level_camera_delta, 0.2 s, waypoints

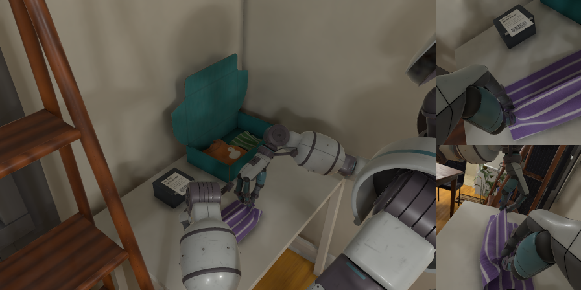R 103 930 950, -6 94 -34, -83 -23 -50, 0, tips 22 53 151, 31 70 154, 6 65 152. L -59 923 770, 27 95 -13, 72 -29 -63, 0, tips 23 -51 152, 30 -68 155, 7 -61 153. Base. Camera 999, -1 58 81, 100 1 0

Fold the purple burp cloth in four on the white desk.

R490506507497501496500t502516494i499485494m500498499 L487508509495500496500t501479492i499515494m500505497 B500500500
